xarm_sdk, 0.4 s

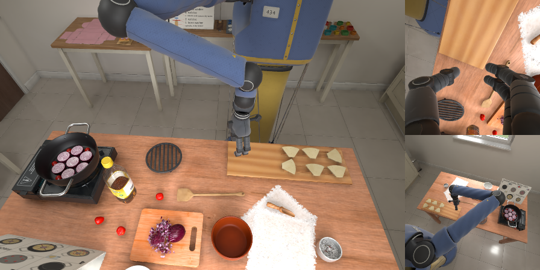R 591 -130 161, 1 -1 -100, 92 40 0, 54, tips 0 -39 176, 15 37 178, -15 37 177. Base. Camera 1222 -150 970, -63 -13 -77, -17 98 -3
arm.set_servo_cartesian([590.8, -130.4, 161.0, 179.9, 0.7, 113.3])
arm.set_gripper_position(301)
arm.move_thumb(0.0, -39.1, 176.5)
arm.move_index(15.2, 37.2, 177.5)
arm.move_middle(-15.2, 37.4, 177.5)
base.move(0.0, 0.0, 0.0)

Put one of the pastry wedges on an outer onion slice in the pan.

arm.set_servo_cartesian([585.4, -28.9, 144.4, 179.4, 0.6, 112.5])
arm.set_gripper_position(303)
arm.move_thumb(0.0, -39.3, 176.5)
arm.move_index(15.2, 37.3, 177.7)
arm.move_middle(-15.2, 36.9, 177.6)
